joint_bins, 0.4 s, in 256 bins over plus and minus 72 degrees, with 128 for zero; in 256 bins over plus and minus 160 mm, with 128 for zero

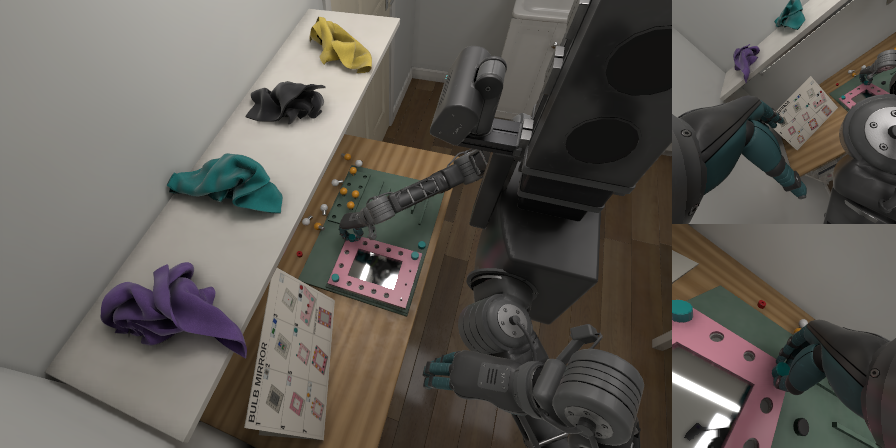R joints 16 27 -48 107 1 -73 54, 482 -99 54, 0 1 -100, 100 -1 0, 17, tips 15 31 124, 24 63 126, 7 63 126, -10 43 56. L joints 112 133 -24 138 142 -114 23, 71 374 574, 0 0 -100, -100 0 0, 96, tips 15 12 123, 21 -106 124, 4 -106 125, -13 -107 122. Torso joints 661. Base. Camera 159 537 1250, 28 -47 -84, -93 -36 -11

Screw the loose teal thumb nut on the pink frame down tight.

125 105 134 116 100 96 165 6 128 128 128 128 128 128 128 128 128 128 128 128 128 128 128 128 128 128 128 255 128 128 128 128 128 128 128 128 128 128 128 128 128 128 128 128
